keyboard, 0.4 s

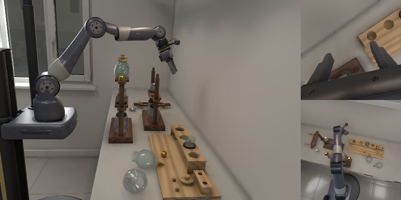R 145 195 1284, 47 88 -10, -21 0 -98, 74. Base. Camera 1399, 2 28 96, 100 -5 0

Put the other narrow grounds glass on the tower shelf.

> d17 f50 s80 e3
